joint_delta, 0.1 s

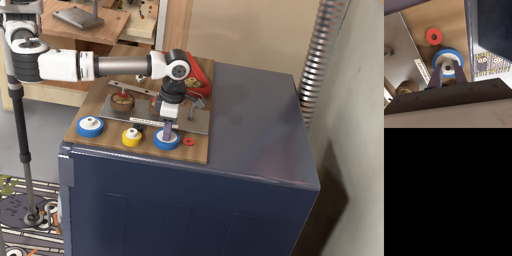R joints 70 99 -87 83 -81 95 15, 752 -269 46, -1 0 -100, -2 -100 0, 27. Torso joints 677. Base. Camera 784 -1221 773, 3 81 -59, 99 7 15

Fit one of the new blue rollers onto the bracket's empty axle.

R497508506495507507500474 B500500500
